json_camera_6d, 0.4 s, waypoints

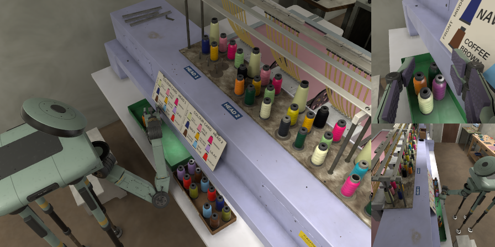R -200 -83 1826, -18 -53 83, 98 -20 8, 55. Base. Camera 1561, -7 -66 -75
{"arm": {"position": [-0.200, -0.083, 1.826], "rotation": [-0.122, -0.828, -0.548, 0.977, -0.197, 0.081], "gripper": 0.055}, "base": [0.000, 0.000, 0.000]}

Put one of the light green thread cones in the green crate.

{"arm": {"position": [-0.156, -0.169, 1.693], "rotation": [-0.057, -0.828, -0.557, 0.997, -0.023, -0.067], "gripper": 0.066}, "base": [0.000, 0.000, 0.000]}
